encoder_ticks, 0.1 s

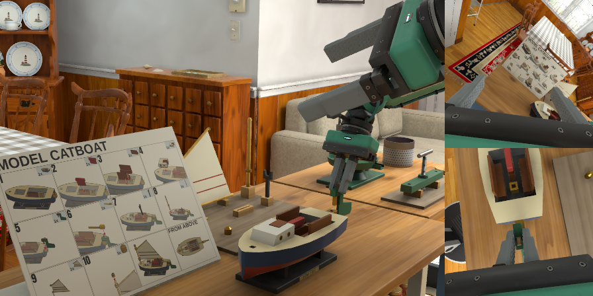R joints 14 85 -34 124 -92 52 -29, 443 -361 135, 23 40 -89, 87 -49 0, 13. L joints 15 63 21 144 72 -75 -127, 466 317 450, 83 -36 -43, -17 -89 42, 110. Torso joints 731. Camera 450 995 527, 18 -96 -23, -98 -19 2
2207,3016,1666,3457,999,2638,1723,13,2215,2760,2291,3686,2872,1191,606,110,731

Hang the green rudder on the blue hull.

2213,3000,1666,3456,986,2650,1731,0,2215,2760,2290,3686,2872,1191,607,110,731
